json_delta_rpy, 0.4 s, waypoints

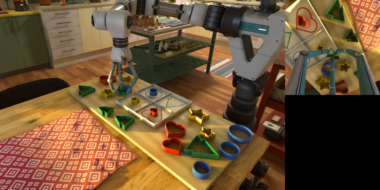R 557 -269 75, 1 0 -100, 59 -81 1, 30, tips 0 -21 199, 18 11 199, -19 11 199. Base. Camera 946 400 503, -52 -70 -50, -80 59 1

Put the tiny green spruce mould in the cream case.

{"arm": {"position": {"x": -104.6, "y": 77.1, "z": 0.0}, "rotation": {"roll": 0.1, "pitch": 0.6, "yaw": 33.8}, "grip": 0.09, "thumb": {"thumb_x": 0.0, "thumb_y": 5.7, "thumb_z": -1.5}, "index": {"index_x": -8.0, "index_y": -4.6, "index_z": -2.5}, "middle": {"middle_x": 7.5, "middle_y": -5.2, "middle_z": -2.6}}, "base": {"forward": -0.2, "left": 0.3, "turn_left": 0.0}}
